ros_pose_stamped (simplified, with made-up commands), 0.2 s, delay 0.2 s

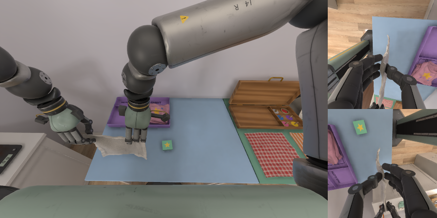R 307 97 1070, -17 16 -97, -99 0 17, 0, tips 0 -8 144, 23 8 147, 0 10 145, -23 21 147. L 305 292 1055, -17 -16 -97, 99 -3 -16, 1, tips 0 9 144, 23 -8 147, 0 -10 145, -23 -11 147. Base. Head 0 52. Camera 129 3 1451, 62 0 -79, 0 -100 0
right_pose: {position: {x: 0.3069, y: 0.0975, z: 1.0701}, orientation: {x: 0.696, y: -0.708, z: -0.117, w: 0.001}}
right_gripper: {position: 0.0004}
right_thumb: {thumb_x: 0.0000, thumb_y: -0.0084, thumb_z: 0.1440}
right_index: {index_x: 0.0230, index_y: 0.0083, index_z: 0.1470}
right_middle: {middle_x: 0.0000, middle_y: 0.0097, middle_z: 0.1447}
right_ring: {ring_x: -0.0230, ring_y: 0.0215, ring_z: 0.1467}
left_pose: {position: {x: 0.3046, y: 0.2918, z: 1.0548}, orientation: {x: -0.707, y: -0.698, z: 0.115, w: 0.003}}
left_gripper: {position: 0.0010}
left_thumb: {thumb_x: 0.0000, thumb_y: 0.0087, thumb_z: 0.1440}
left_index: {index_x: 0.0230, index_y: -0.0084, index_z: 0.1467}
left_middle: {middle_x: 0.0000, middle_y: -0.0100, middle_z: 0.1451}
left_ring: {ring_x: -0.0230, ring_y: -0.0113, ring_z: 0.1466}
base: {forward: 0.0000, left: 0.0000, turn_left: 0.000}
head: {pan: -0.001, tilt: 0.901}

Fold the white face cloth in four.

right_pose: {position: {x: 0.2896, y: 0.0969, z: 1.0714}, orientation: {x: 0.694, y: -0.707, z: -0.133, w: 0.028}}
right_gripper: {position: 0.0000}
right_thumb: {thumb_x: 0.0000, thumb_y: -0.0029, thumb_z: 0.1418}
right_index: {index_x: 0.0230, index_y: 0.0091, index_z: 0.1470}
right_middle: {middle_x: 0.0000, middle_y: -0.0009, middle_z: 0.1401}
right_ring: {ring_x: -0.0230, ring_y: 0.0215, ring_z: 0.1466}
left_pose: {position: {x: 0.2871, y: 0.2922, z: 1.0510}, orientation: {x: -0.705, y: -0.697, z: 0.127, w: 0.029}}
left_gripper: {position: 0.0000}
left_thumb: {thumb_x: 0.0000, thumb_y: 0.0023, thumb_z: 0.1418}
left_index: {index_x: 0.0230, index_y: -0.0080, index_z: 0.1466}
left_middle: {middle_x: 0.0000, middle_y: 0.0007, middle_z: 0.1405}
left_ring: {ring_x: -0.0230, ring_y: -0.0118, ring_z: 0.1466}
